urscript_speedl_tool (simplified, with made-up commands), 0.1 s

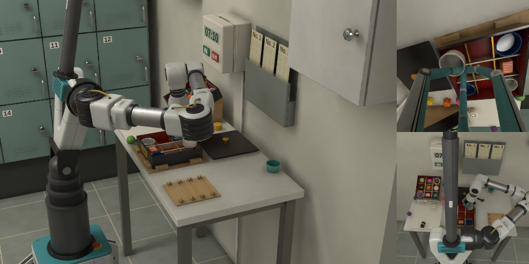R -58 962 1987, 8 98 19, -92 0 38, 0, tips 0 -7 198, 3 3 198, -4 4 199. Base. Camera 1047, 0 43 90, 100 0 0

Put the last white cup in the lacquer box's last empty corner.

speedl(in_tool([0.015, -0.004, 0.104, 0.00, 0.00, 0.00]), a=5)
rq_move(214)
set_thumb([0.000, 0.000, 0.000])
set_index([0.000, 0.000, 0.000])
set_middle([0.000, 0.000, 0.000])
set_base([0.000, 0.000, 0.00])
